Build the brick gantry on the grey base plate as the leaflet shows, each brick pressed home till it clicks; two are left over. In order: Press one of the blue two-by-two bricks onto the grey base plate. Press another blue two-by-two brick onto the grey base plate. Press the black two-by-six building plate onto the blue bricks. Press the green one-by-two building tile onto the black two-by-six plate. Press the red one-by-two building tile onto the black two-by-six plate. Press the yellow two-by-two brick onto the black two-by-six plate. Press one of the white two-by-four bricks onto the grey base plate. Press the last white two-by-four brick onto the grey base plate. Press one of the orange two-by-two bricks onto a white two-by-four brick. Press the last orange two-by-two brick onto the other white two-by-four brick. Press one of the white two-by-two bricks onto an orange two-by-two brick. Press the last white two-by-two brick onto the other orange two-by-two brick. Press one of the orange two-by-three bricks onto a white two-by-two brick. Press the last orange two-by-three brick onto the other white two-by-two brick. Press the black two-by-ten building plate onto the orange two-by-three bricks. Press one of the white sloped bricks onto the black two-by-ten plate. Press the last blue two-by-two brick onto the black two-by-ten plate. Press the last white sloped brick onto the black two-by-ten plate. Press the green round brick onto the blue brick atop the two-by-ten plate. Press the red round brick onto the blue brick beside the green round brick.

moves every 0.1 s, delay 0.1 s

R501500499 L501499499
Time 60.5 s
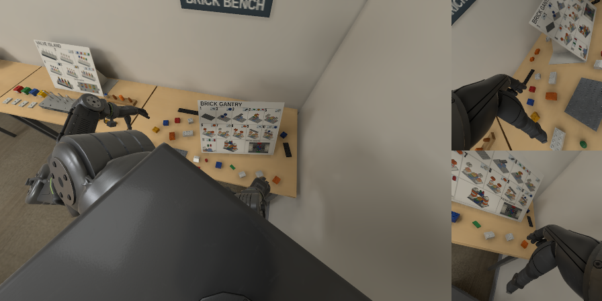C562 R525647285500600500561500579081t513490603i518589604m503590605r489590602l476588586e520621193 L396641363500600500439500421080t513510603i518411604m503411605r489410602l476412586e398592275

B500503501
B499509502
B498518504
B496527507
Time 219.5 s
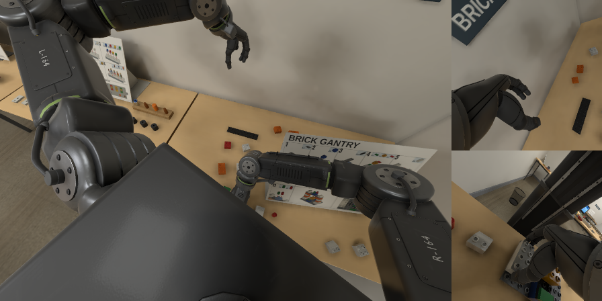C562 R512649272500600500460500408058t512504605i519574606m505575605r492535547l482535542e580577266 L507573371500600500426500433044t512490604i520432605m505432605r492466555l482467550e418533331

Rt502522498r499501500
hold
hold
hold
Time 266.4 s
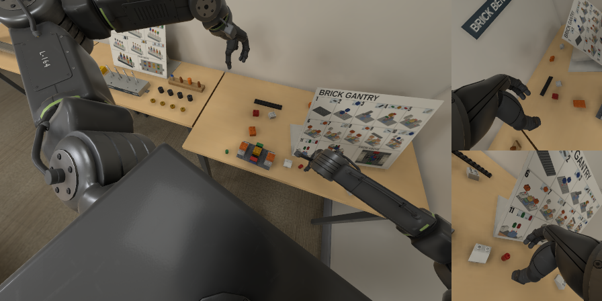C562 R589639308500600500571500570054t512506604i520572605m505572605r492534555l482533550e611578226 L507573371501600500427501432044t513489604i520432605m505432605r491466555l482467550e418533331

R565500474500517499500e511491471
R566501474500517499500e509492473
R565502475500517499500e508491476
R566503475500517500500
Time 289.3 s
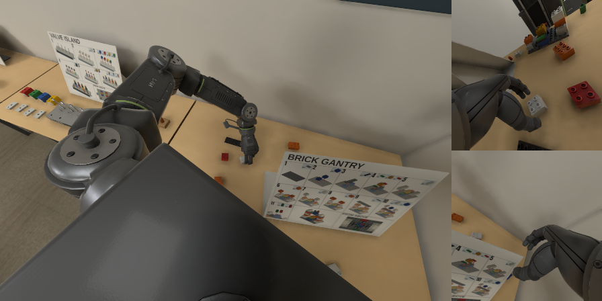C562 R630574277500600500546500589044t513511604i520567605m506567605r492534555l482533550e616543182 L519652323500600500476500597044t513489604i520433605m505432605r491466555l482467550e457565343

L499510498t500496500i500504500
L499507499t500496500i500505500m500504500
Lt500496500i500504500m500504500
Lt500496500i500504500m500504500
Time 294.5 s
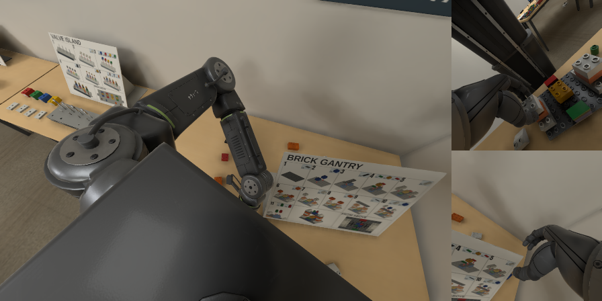C562 R630574277500600500546500589044t513511604i520567605m506567605r492534555l482533550e616543182 L506643257499600499541501591026t514481604i520442605m506442605r492464547l482465542e489567337

L499503501
L500502501
L501501499
L500501498
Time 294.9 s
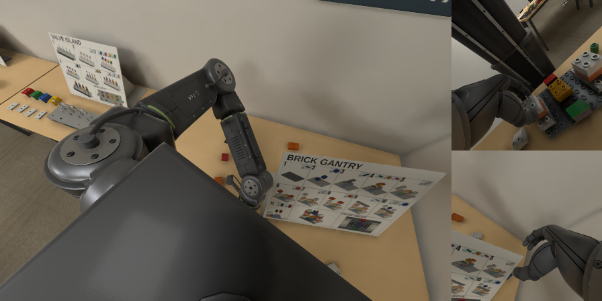C562 R630574277500600500546500589044t513511604i520567605m506567605r492534555l482533550e616543182 L507644257499600499541501591026t514480604i520442605m506442605r492464547l482465542e490568337

L499501497
L497501498
L496501499
L497502500
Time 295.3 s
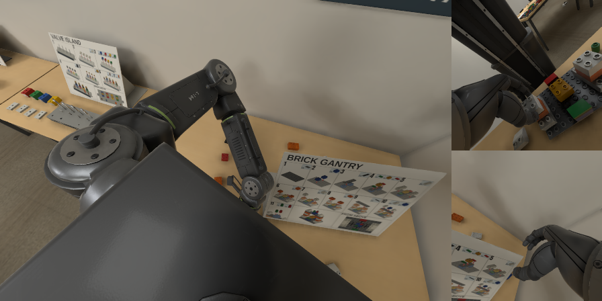C562 R630574277500600500546500589044t513511604i520567605m506567605r492534555l482533550e616543182 L507644257499600499541501591026t514481604i520442605m506442605r492464547l482465542e490568336

L498503500
L499505500
L499507500501500500500
L499509500
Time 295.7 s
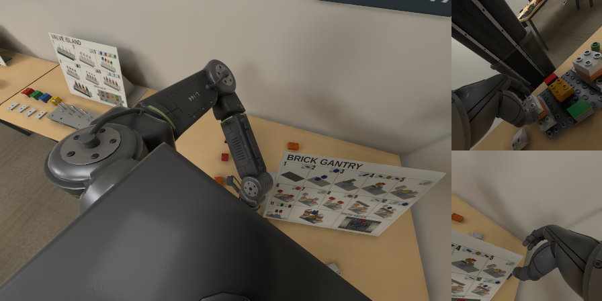C562 R630574277500600500546500589044t513511604i520567605m506567605r492534555l482533550e616543182 L507645257499600499541501591026t514481604i520442605m506442605r492464547l482465542e490568336

L499510500
hold
L499508501
hold
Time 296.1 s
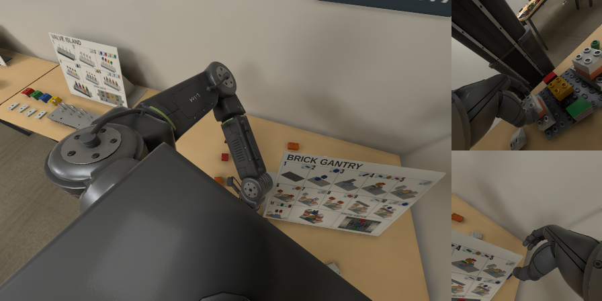C562 R630574277500600500546500589044t513511604i520567605m506567605r492534555l482533550e616543182 L507646257499600500541501591026t514481604i520442605m506442604r492464547l482465542e490569336

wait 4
L499502501t501489498i499505499m499504499
L499501501t500501500i500501500m500501500
Li500499500m500499500
L499500500t500502500i500499500m500499500
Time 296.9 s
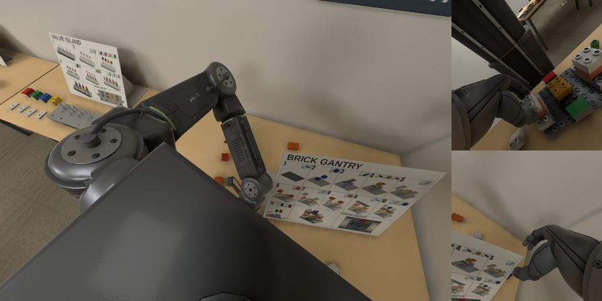C562 R630574277500600500546500589044t513511604i520567605m506567605r492534555l482533550e616543182 L507646257499600500541501591028t513482605i520441605m505441605r492464547l482465542e490569336

L499498500t500501500i500498500m500498500
L498494500500499500500t500502500i500497500m500497500e501494501
L498486500500497500500t500508500i500492500m500492500r500500502l501502502e498490504
L498478502500493500500t500511500i500489500m500489500r500501503l500502504e493483508
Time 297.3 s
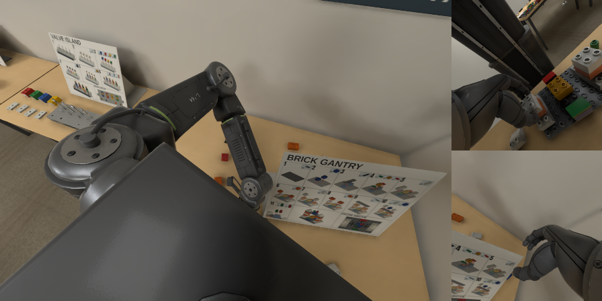C562 R630574277500600500546500589044t513511604i520567605m506567605r492534555l482533550e616543182 L507645257499600500541500591033t513484605i520438605m505438605r492464547l482465542e490568336

L498470511500484500500r500502506l500501503
L498466522500474500500t499505500l500500505
L497467534500467500500r500500503
L498471542500464499500r500500503
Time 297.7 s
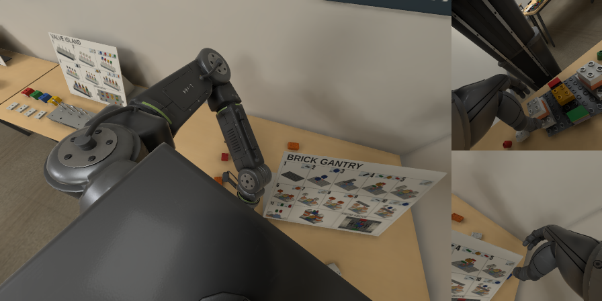C562 R629574277500600500546500589044t513511604i520567605m506567605r492534555l482533550e616543182 L506636262499600500523500597053t513494605i520428605m505428605r492466553l482467547e478559342

L499476548500463499500r500500502
L501480550500462500500l500500501
L503483551500462500500r500500501
L505486552500462500500e430491492
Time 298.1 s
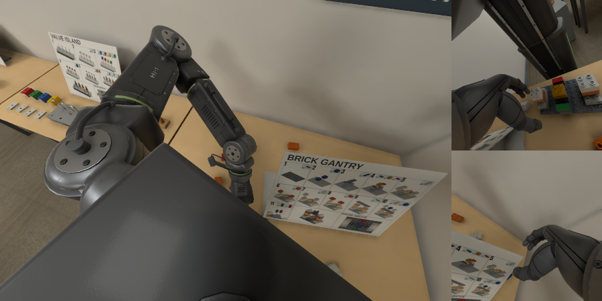C562 R630574277500600500546500589044t513511604i520567605m506567605r492534555l482533550e616543182 L507627279500600499476501597053t512494605i520428605m505428605r492466555l482467549e453552345

L508488553500462500500e440496488
L511490553501462500500
L514492552501462500500
L517494551501462500500
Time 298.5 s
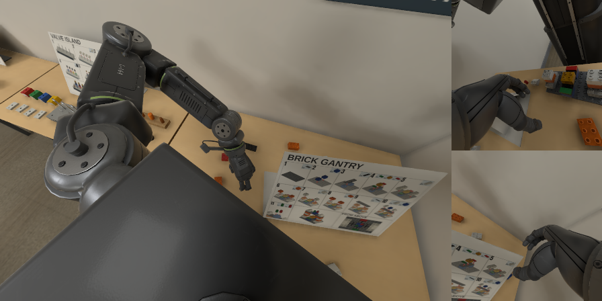C562 R630574277500600500546500589044t513511604i520567605m506567605r492534555l482533550e616543182 L510624294500600499441501581053t512494605i520428605m505428605r492466555l482467550e435551341

L521496549501462500500
L525497548501463500500
L528499546501463500500
L532500544501463500500
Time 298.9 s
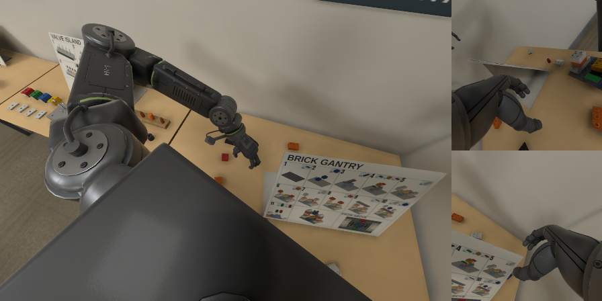C562 R630574277500600500546500589044t513511604i520567605m506567605r492534555l482533550e616543182 L518623312500600500411500545053t512494605i520428605m505428605r492466555l482467550e432551340

L535501540501462499500
L539503537501462499500e528510508
L542504534501462499500
L544506531501462499500
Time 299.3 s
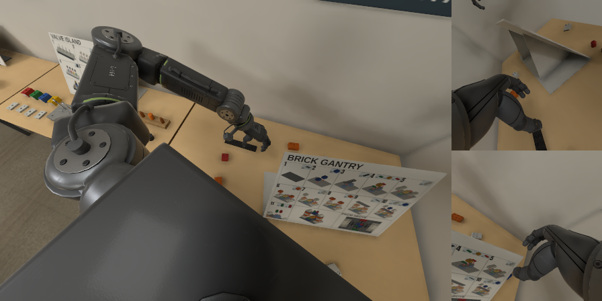C562 R630574277500600500546500589044t513511604i520567605m506567605r492534555l482533550e616543182 L528623324499600500400499509053t512494605i520428605m505428605r492466555l482467550e439553342

L547508527501462499500
L548509524501462499500
L550511520501462499500
L550513517501462499500e561524498
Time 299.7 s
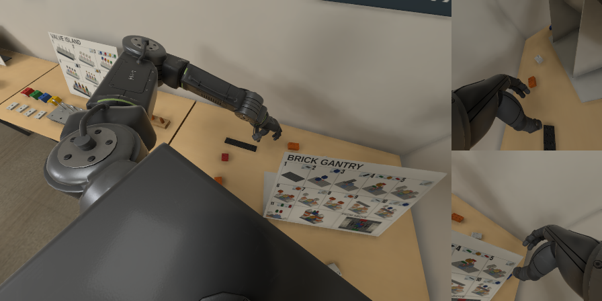C562 R630574277500600500546500589044t513511604i520567605m506567605r492534555l482533550e616543182 L545626334499600499407499462053t512494605i520428605m505428605r492466555l482467550e453560344

L551515514502462500500e566525493
L551517512502462500500e570519489
L550520509502462500500e573520482
L549524507501462499500e571520476
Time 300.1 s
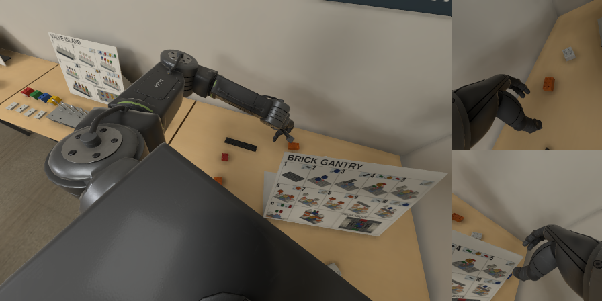C562 R630574277500600500546500589044t513511604i520567605m506567605r492534555l482533550e616543182 L561632339499600499432498427053t512494605i520428605m505428605r492466555l482467550e474567342

L546529505501462499500e571524468
L541532503502463500500e568523462
L532534501502466500500e559523460
L521532499502472500500e547520463
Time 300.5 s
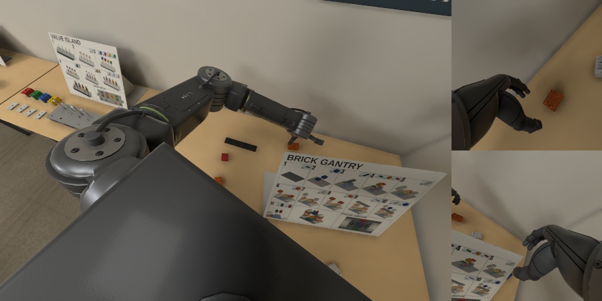C562 R629574277500600500546500589044t513511604i520567605m506567605r492534555l482533550e616543182 L574640342499600499463498407053t512494605i520428605m505428605r492466555l482467550e495574331

L511526498501480499500e531518471
L504520497501488499500
L501512497
hold
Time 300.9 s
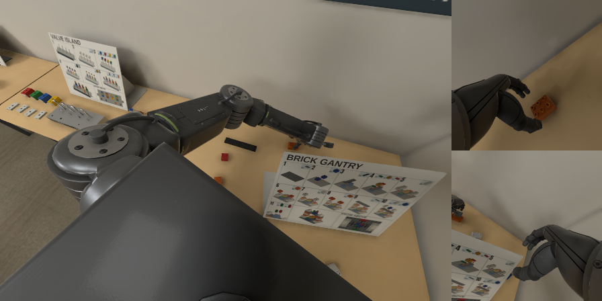C562 R629574277500600500546500589044t513511604i520567605m506567605r492534555l482533550e616543182 L578649342499600499485499401053t512494605i520428605m505428605r492466555l482467550e503579324

hold
hold
hold
hold
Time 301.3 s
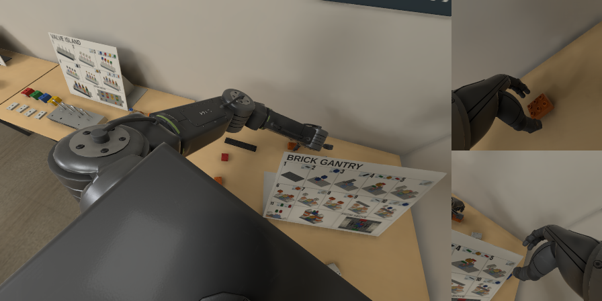C562 R629574277500600500546500589044t513511604i520567605m506567605r492534555l482533550e616543182 L578650341499600500486500401053t512494605i520428605m505428605r492466555l482467550e503579323

L499505499t500495500i500506501m500505501
L499510499
L499514499i500505500m500505500
L499513500t500496500i500505500m500505500
L498510500t500496500i500506500m500505500
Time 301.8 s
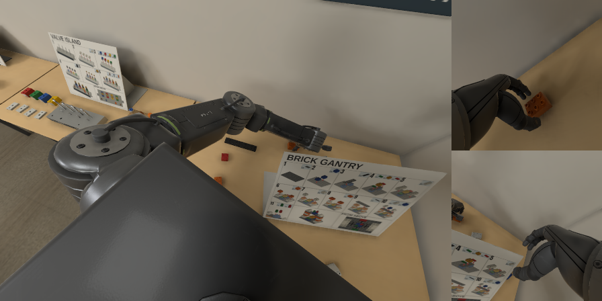C562 R629574277500600500546500589044t513511604i520567605m506567605r492534555l482533550e616543182 L578654341499600500486500401042t513489605i520434606m505434605r492466555l482467550e504581322

L498506500t500496500i500506500m500505500
Lt500496500i500506500m500505500
Lt500496500i500507500m500505500
Lt500495500i500506500m500505500
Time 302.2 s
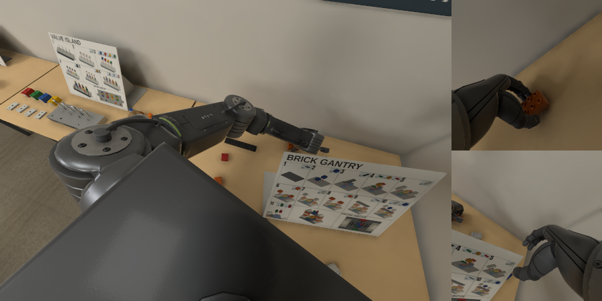C562 R629574277500600500546500589044t513511604i520567605m506567605r492534555l482533550e616543182 L578656341499600500486500401032t513485605i520441606m505439605r492466555l482467550e504582321

Lt500498500m500505500
Lt500500499i499501499m500505500
Lt500495499i499505499m500502499
Lt501485497i499508498m500504498r500500498l501500499
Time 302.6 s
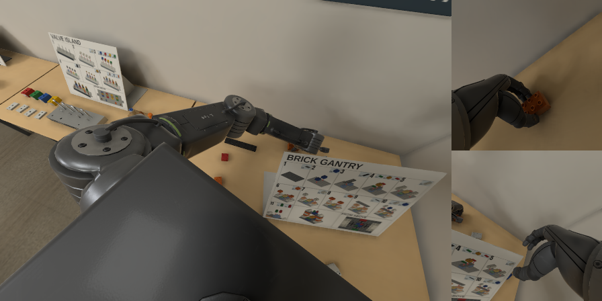C562 R629574277500600500546500589044t513511604i520567605m506567605r492534555l482533550e616543182 L578656341499600500486500401029t512486604i520444606m505444606r492466555l482467550e504582321

Lt502477495i499511497m500507497l501500498
Lt502476494i498512496m499509496r500500497
Li498513496l501500498
Lr500500498l500500498
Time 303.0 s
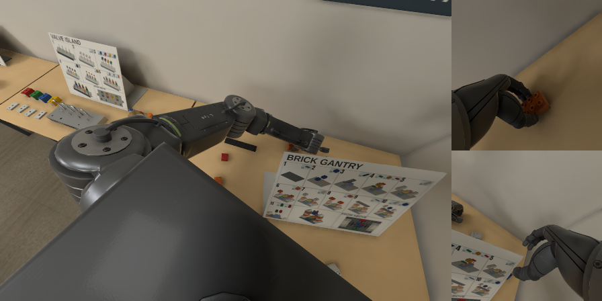C562 R629574277500600500546500589044t513511604i520567605m506567605r492534555l482533550e616543182 L578656341499600500486500401026t512483604i520445606m505444605r492466553l482467548e504582321

Lt503477494r500500498
L499494500m500509497r500500498l500500498
L499484500
L499478500r500500498l500499498
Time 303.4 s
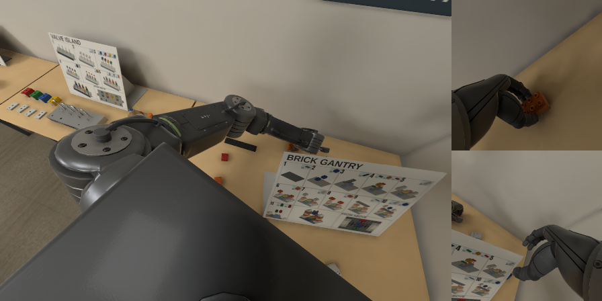C562 R629574277500600500546500589044t513511604i520567605m506567605r492534555l482533550e616543182 L578654341499600500486500401026t512483604i520445606m505444605r492466550l482467545e504582322

L498478500
L498484499
Lr500499498l500499499
hold
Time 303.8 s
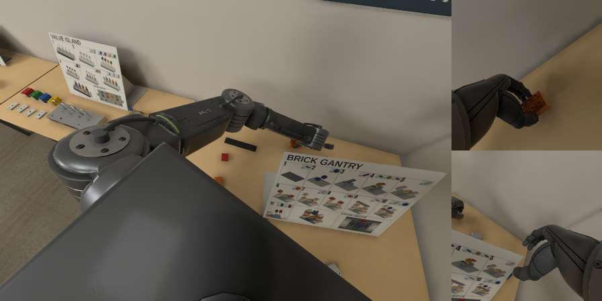C562 R629574277500600500546500589044t513511604i520567605m506567605r492534555l482533550e616543182 L578648341500600500485500401026t512483604i520445606m505444605r492466549l482466544e503579324

hold
hold
Lr499499499l500500499 B499500504
B494499517
B489497536
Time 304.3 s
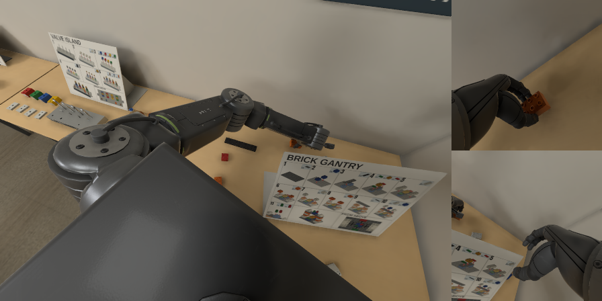C562 R629574277500600500546500589044t513511604i520567605m506567605r492534555l482533550e615543181 L578648341499600500486500401026t512483604i520445606m505444605r491465547l482465543e502579324

B484496552
B480496561
B479495564
B481495561
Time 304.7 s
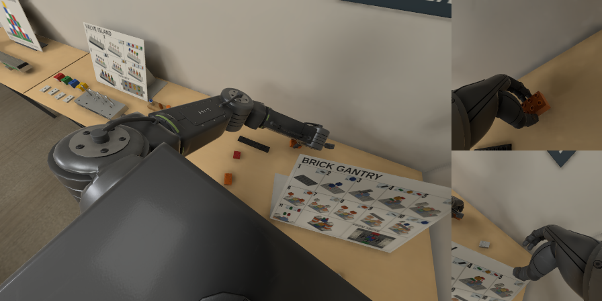C562 R629574277500600500546500589044t513511604i520567605m506567605r492534555l482533550e616543183 L578648341499600500486500401026t512483604i520445606m505444605r491465547l482465542e499579323

B484496552
B489498536
B495499517
hold
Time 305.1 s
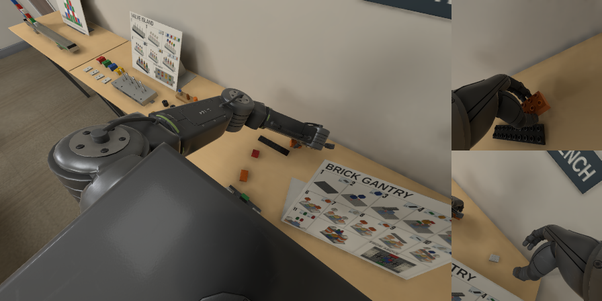C562 R630574277500600500546500589044t513511604i520567605m506567605r492534555l482533550e616543182 L579648342500600500485500401026t512483604i520445606m505444605r491464547l482465542e503579324

hold
L499499500
hold
hold
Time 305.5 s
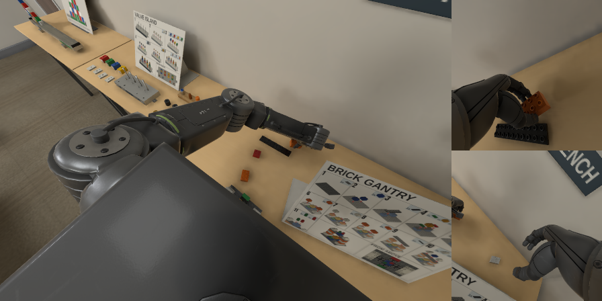C562 R629574277500600500546500589044t513511604i520567605m506567605r492534555l482533550e616543182 L578648341499600500486500401026t512483604i520445606m505444605r491464547l482465542e502579324

hold
hold
hold
L498493499500506500500
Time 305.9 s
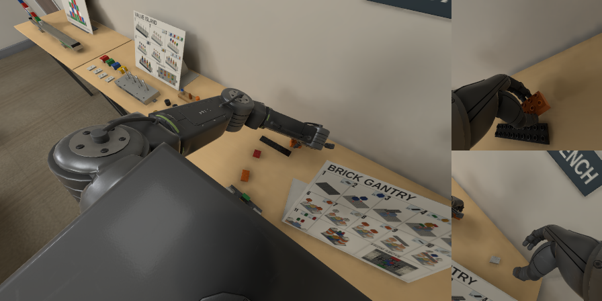C562 R629574277500600500546500589044t513511604i520567605m506567605r492534555l482533550e616543182 L578648341499600500486500401026t512483604i520445606m505444605r491464547l482465542e503579324

L497486498500513500500
L494477494500523500500t504477494r500499500
L491471490500530500500
L487470483500535499500e467479528
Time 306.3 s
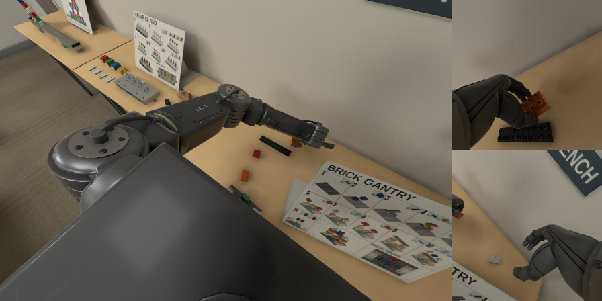C562 R629574277500600500546500589044t513511604i520567605m506567605r492534555l482533550e616543182 L577643340499600500465500406026t512483605i520445606m505444605r491464547l482465542e497576330

L484471479500537499500e465476527
L481474474499539500500
L480477472499539500500
L479480471499539500500
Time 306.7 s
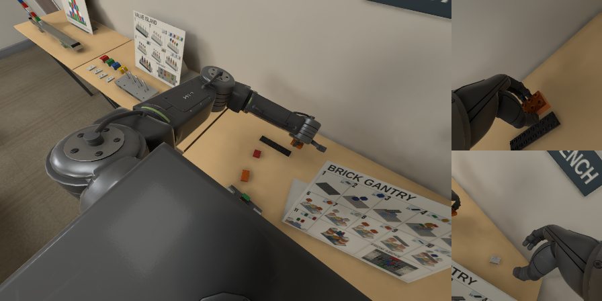C562 R629574277500600500546500589044t513511604i520567605m506567605r492534555l482533550e616543182 L572634333500600501430501429026t513483605i520445606m505444605r491464547l482465542e486568338

L478483470499539500500
L477485469499539500500e473481512
L477487468499540500500
L476489467499540500500
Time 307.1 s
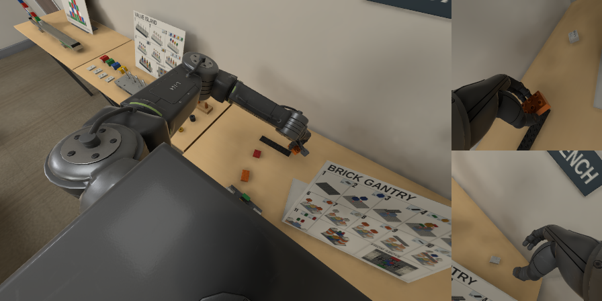C562 R630574277500600500546500589044t513511604i520567605m506567605r492534555l482533550e616543182 L566629323500600501406500465026t513483605i520445606m505444605r491464547l482465542e476563342

L476490467499540500500
L476491467499539500500
L476492468499539500500e493474504
L476493467499539500500e498470503
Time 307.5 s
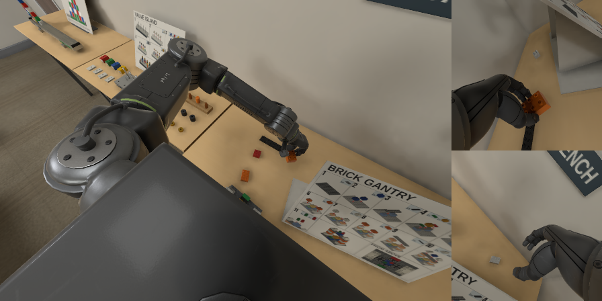C562 R630574277500600500546500589044t513511604i520567605m506567605r492534555l482533550e616543182 L559626313500600501400500504026t513483605i520445606m505444605r491464547l482465542e471556344

L476494467499539500500
L476495467499539500500
L477496467499539500500
L477497467499539500500
